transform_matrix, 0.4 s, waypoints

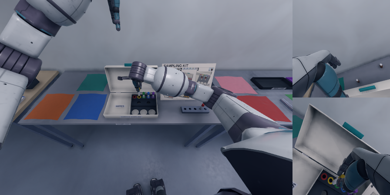R 651 -85 158, -1 0 -100, 97 -24 -1, 8, tips 21 42 153, 30 69 154, 6 72 154. L 786 -21 530, -1 0 -100, -100 0 1, 119, tips 22 14 152, 30 -130 154, 6 -130 154. Base. Head -14 50. Camera 130 -17 673, 62 -16 -77, -24 -97 0
right matrix: 0.242 0.970 -0.014 0.651 0.970 -0.242 -0.005 -0.085 -0.008 -0.012 -1.000 0.158; gripper: 0.008; thumb: 0.021 0.042 0.153; index: 0.030 0.069 0.154; middle: 0.006 0.072 0.154
left matrix: -0.001 -1.000 -0.006 0.786 -1.000 0.001 0.001 -0.021 -0.001 0.006 -1.000 0.530; gripper: 0.119; thumb: 0.022 0.014 0.152; index: 0.030 -0.130 0.154; middle: 0.006 -0.130 0.154
base: 0.000 0.000 0.000
head: -0.244 0.873

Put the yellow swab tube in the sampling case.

right matrix: 0.241 0.970 -0.001 0.670 0.970 -0.241 0.001 -0.088 0.000 -0.001 -1.000 0.119; gripper: 0.000; thumb: 0.022 0.056 0.149; index: 0.029 0.061 0.151; middle: 0.007 0.066 0.151
left matrix: 0.000 -1.000 0.000 0.785 -1.000 0.000 0.000 -0.022 0.000 0.000 -1.000 0.530
head: -0.245 0.873
